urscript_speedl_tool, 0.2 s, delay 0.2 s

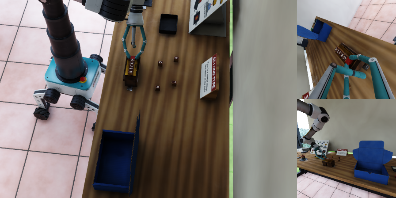R -52 1472 1045, -8 71 -70, 7 71 70, 47, tips 0 54 154, 14 9 200, -17 10 200. Base. Camera 1568, 1 87 49, 100 -2 0

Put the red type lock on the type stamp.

speedl(in_tool([0.000, -0.001, -0.001, 0.00, 0.00, 0.00]), a=5)
rq_move(208)
set_thumb([0.000, 0.000, 0.000])
set_index([0.000, 0.000, 0.000])
set_middle([0.000, 0.000, 0.000])
set_base([0.000, 0.000, 0.00])
